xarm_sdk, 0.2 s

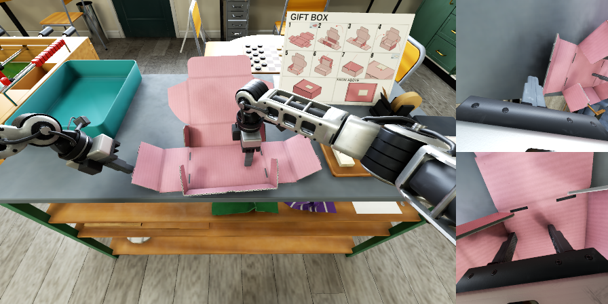R 499 -56 855, 0 0 -100, -100 -9 0, 64. L 421 274 885, 16 -44 -89, 4 -89 45, 0. Base. Head 0 52. Camera 114 0 1345, 62 0 -78, 0 -100 0
right.set_servo_cartesian([499.0, -56.0, 854.8, -180.0, -0.1, -85.1])
right.set_gripper_position(494)
left.set_servo_cartesian([421.3, 273.7, 884.8, 153.2, -7.3, 6.3])
left.set_gripper_position(0)
base.move(0.0, 0.0, 0.0)
head.move(0.0, 51.6)

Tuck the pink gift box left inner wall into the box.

right.set_servo_cartesian([498.8, -56.4, 844.8, -180.0, 0.0, -85.4])
right.set_gripper_position(491)
left.set_servo_cartesian([424.4, 259.6, 860.4, 144.8, -7.5, 6.6])
